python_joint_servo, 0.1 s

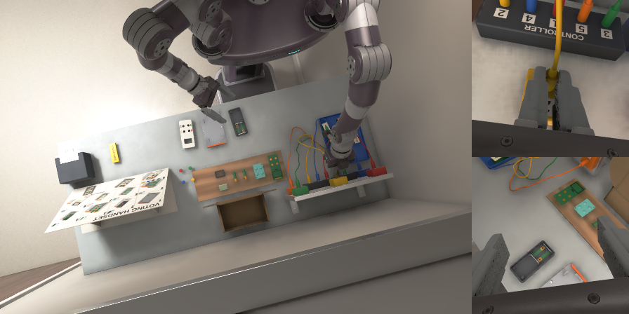R joints 57 8 56 128 -94 -49 147, 264 -195 288, 53 57 -63, 82 -52 23, 94. L joints -6 40 36 82 14 -12 -9, 582 148 205, 55 0 -83, 1 100 0, 12. Torso joints 931. Base. Camera 532 -238 1396, -8 3 -100, 25 97 1
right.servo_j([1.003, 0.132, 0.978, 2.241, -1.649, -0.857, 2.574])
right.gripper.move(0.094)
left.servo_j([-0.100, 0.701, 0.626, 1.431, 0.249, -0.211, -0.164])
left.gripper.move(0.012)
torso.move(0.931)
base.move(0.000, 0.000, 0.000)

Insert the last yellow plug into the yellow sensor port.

right.servo_j([1.006, 0.131, 0.978, 2.242, -1.650, -0.857, 2.573])
left.servo_j([-0.101, 0.702, 0.627, 1.432, 0.250, -0.213, -0.165])
left.gripper.move(0.026)
